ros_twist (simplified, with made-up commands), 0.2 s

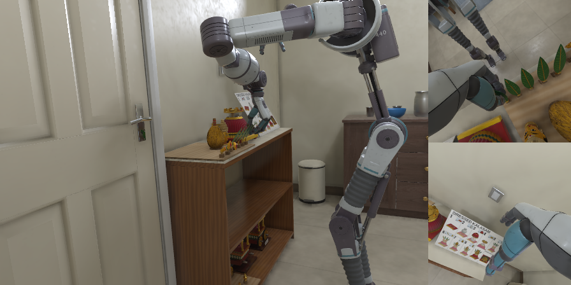R 549 -487 1335, 0 0 -100, 100 0 0, 119, tips 21 -14 152, 30 130 154, 6 130 155. L 494 52 903, 57 1 -82, 82 1 57, 0, tips 22 -47 153, 33 -67 154, 9 -66 154. Base. Camera -133 1552 1119, 48 -86 -16, -87 -48 -6

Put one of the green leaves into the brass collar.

right_twist: {linear: {x: 0.000, y: 0.000, z: 0.000}, angular: {x: 0.00, y: 0.00, z: 0.00}}
right_gripper: {position: 0.119}
right_thumb: {thumb_x: 0.000, thumb_y: 0.000, thumb_z: 0.000}
right_index: {index_x: 0.000, index_y: 0.000, index_z: 0.000}
right_middle: {middle_x: 0.000, middle_y: 0.000, middle_z: 0.000}
left_twist: {linear: {x: 0.001, y: 0.000, z: 0.031}, angular: {x: 0.00, y: 0.00, z: 0.00}}
left_gripper: {position: 0.000}
left_thumb: {thumb_x: 0.000, thumb_y: -0.007, thumb_z: -0.003}
left_index: {index_x: 0.000, index_y: 0.000, index_z: 0.000}
left_middle: {middle_x: 0.000, middle_y: 0.005, middle_z: 0.001}
cmd_vel: {linear: {x: 0.000, y: 0.000}, angular: {z: 0.00}}
